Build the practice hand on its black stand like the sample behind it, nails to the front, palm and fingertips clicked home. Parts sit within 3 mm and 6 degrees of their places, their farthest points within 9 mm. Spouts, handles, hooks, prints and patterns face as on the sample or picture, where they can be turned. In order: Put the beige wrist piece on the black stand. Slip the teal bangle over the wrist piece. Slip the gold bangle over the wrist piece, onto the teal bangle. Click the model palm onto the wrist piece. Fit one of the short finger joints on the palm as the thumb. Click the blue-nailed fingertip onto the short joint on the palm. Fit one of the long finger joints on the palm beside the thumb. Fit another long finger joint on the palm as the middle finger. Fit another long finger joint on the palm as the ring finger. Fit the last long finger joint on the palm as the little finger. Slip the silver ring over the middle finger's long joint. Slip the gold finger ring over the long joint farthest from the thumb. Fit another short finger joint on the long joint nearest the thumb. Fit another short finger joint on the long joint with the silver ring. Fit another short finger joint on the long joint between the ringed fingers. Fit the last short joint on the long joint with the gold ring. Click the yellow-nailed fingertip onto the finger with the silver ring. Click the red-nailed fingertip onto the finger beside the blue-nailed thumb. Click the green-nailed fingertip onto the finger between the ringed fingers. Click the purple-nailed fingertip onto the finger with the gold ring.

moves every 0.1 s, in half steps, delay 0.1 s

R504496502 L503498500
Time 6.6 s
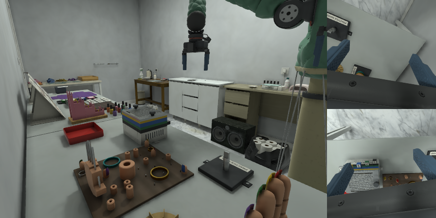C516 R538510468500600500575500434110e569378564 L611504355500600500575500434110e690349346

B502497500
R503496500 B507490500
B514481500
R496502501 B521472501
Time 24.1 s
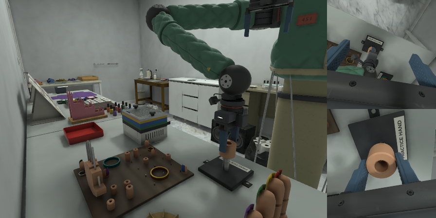C516 R551569376500600500579500562049e497450471 L589478412500600500575500434110e664337357

R503532500500502500500
R503538500e507528481
R503542500e507524478
R503534500500500500500e505522485
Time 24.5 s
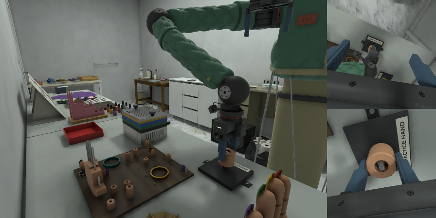C516 R551577376500600500579500561049e498455469 L589478412500600500575500434110e664337357

R504520499e503518492
Re503512492
hold
hold
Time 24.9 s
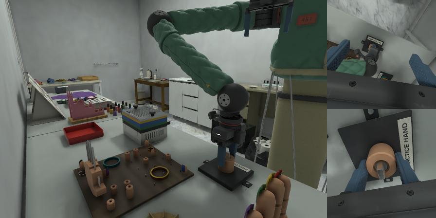C516 R551581376500600500579500561049e499457467 L589478412500600500575500434110e664337357

hold
R503496500
hold
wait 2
R503498500500500500525
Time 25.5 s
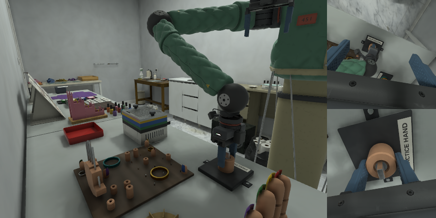C516 R551581376500600500579500561049e499457467 L589478412500600500575500434110e664337357

hold
hold
hold
R503496500
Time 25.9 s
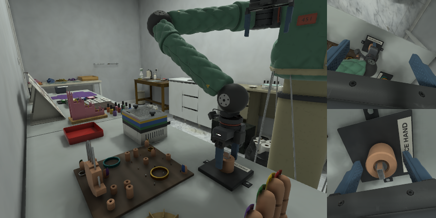C516 R551581376500600500579500561074e499457467 L589478412500600500575500434110e664337357

hold
R503488500
R503470500
R500444500
R493418501e493456516
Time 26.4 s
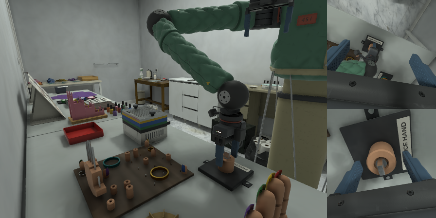C516 R551578376500600500579500561074e498456468 L589478412500600500575500434110e664337357

R475412505
R446428507503496500500
R418456512503494500500
R404484514500492500500e492490546
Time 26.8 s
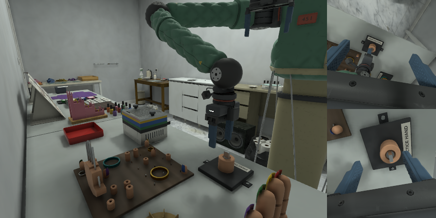C516 R543562376500600501578500562074e496446475 L589478412500600500575500434110e664337357

R397502514500492500500e494496539
R398510513500492500500
R398510513500492500500
R397510514501492502500
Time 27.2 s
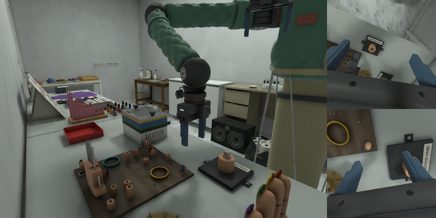C516 R521563379501600500574499567074e495444484 L589478412500600500575500434110e664337357

R398510513500492503500e499510514 L506496500
R398510513498490501500e499508508
R397508514500490500500
R397508514500490500500
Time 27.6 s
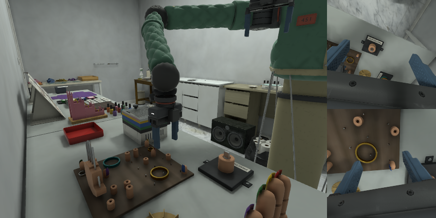C516 R499566382500600500570499572074e494445490 L589478412500600500575500434110e665337356

R398510513500492503500
R397510514500492503500e501522489
R397508514500492500500e502520480
R398508513500492500500
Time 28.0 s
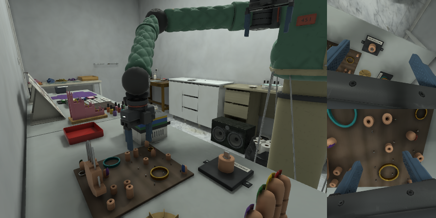C516 R476569385500600501565499576074e494448493 L589478412500600500575500434110e665337356

R401512513500494503500
R411518513500494503500
R427524510
R459530504498498501500e505536459
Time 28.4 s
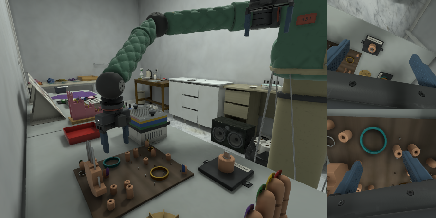C516 R455572388500600501561499579074e495452491 L589478412500600500575500434110e664337357

R488530502
R498514501
R504500502
hold
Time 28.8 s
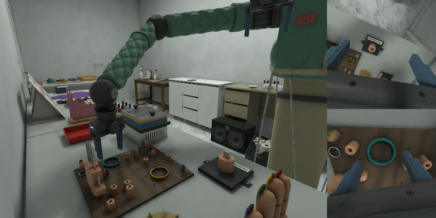C516 R451578388500600500561500579074e495456488 L589478412500600500575500434110e665337356

hold
R501510502500498500500
R501524502
R501536502
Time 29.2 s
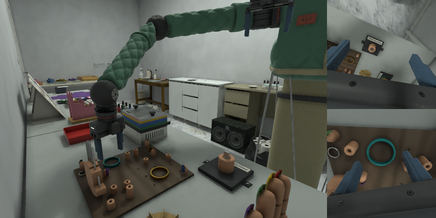C516 R452580388500600500560500580074e495457488 L589478412500600500575500434110e664337357

R502534499
R504528502
R504518502
R501506502
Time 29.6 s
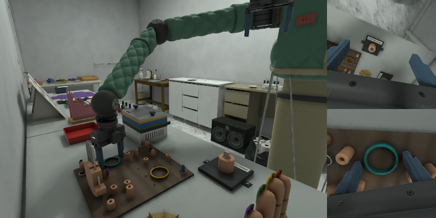C516 R452587388500600500560500580074e496462486 L589478412500600500575500434110e664337356

hold
hold
hold
R504496502501500502460
R504496502501500502460
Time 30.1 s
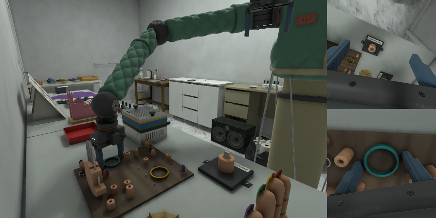C516 R451588388500600500560500580074e496463485 L589478412500600500575500434110e664337357

R503496500500500500460
R503494500500500500460
R503496500500500500490
R503496500500500500490
R503482500500500500490e503504485
